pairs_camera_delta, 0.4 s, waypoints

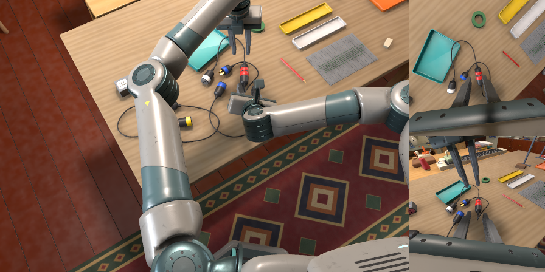R 131 -146 1075, -1 -46 89, 98 17 10, 35. L 118 -278 1104, 15 41 90, 98 4 -18, 33. Camera 1007, 0 -42 -91

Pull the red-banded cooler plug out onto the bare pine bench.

R: position x=+13 y=-48 z=+41 rotation rx=+0.5 ry=-0.8 rz=-2.9 | L: position x=+13 y=+18 z=+37 rotation rx=-0.1 ry=-0.5 rz=-2.7
